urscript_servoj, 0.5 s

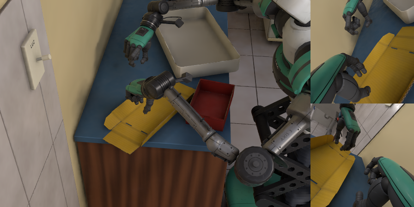R joints 71 56 -52 100 97 -49 -29, 598 -136 94, 19 28 -94, 50 80 34, 27, tips 16 18 107, 16 77 108, 6 43 74, -10 40 66, -21 39 59. L joints 68 36 -47 100 72 -67 -17, 580 48 70, 12 -11 -99, -45 88 -15, 31, tips 15 -24 124, 24 -70 125, 6 -70 125, -9 -40 66, -21 -39 60. Torso joints 147. Base. Camera 554 1113 981, -1 -76 -65, -100 2 -1
servoj([1.2341, 0.9827, -0.9070, 1.7511, 1.6976, -0.8497, -0.5054]) # right
rq_move(182) # right
set_thumb([0.016, 0.018, 0.107]) # right
set_index([0.016, 0.077, 0.108]) # right
set_middle([0.006, 0.043, 0.074]) # right
set_ring([-0.010, 0.040, 0.066]) # right
set_little([-0.021, 0.039, 0.059]) # right
servoj([1.1856, 0.6319, -0.8138, 1.7458, 1.2594, -1.1723, -0.2932]) # left
rq_move(174) # left
set_thumb([0.015, -0.024, 0.124]) # left
set_index([0.024, -0.070, 0.125]) # left
set_middle([0.006, -0.070, 0.125]) # left
set_ring([-0.009, -0.040, 0.066]) # left
set_little([-0.021, -0.039, 0.060]) # left
set_torso([0.147])
set_base([0.000, 0.000, 0.0000])

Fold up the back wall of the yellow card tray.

servoj([1.2355, 0.9796, -0.9083, 1.7453, 1.6984, -0.8535, -0.5065]) # right
servoj([1.1001, 0.7192, -0.8262, 2.0430, 0.8502, -1.1523, 0.2999]) # left
rq_move(171) # left
set_thumb([0.015, -0.023, 0.124]) # left
set_index([0.024, -0.069, 0.125]) # left
set_ring([-0.009, -0.041, 0.066]) # left
set_little([-0.021, -0.039, 0.059]) # left
set_base([0.000, 0.000, -0.0003])
